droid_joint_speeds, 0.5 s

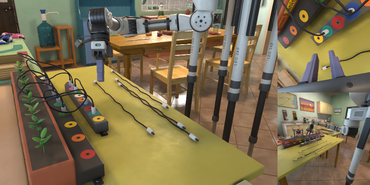R joints 45 81 -78 98 89 -78 79, 806 108 162, 19 39 -90, -42 -80 -43, 23. Torso joints 673. Base. Camera 1079 862 434, -46 -80 -38, -87 49 1

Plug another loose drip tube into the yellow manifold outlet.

[0.00, -0.25, -0.01, 0.08, 0.29, 0.12, 1.10, 0.80, 0.000, 0.000, 0.000, 0.000]
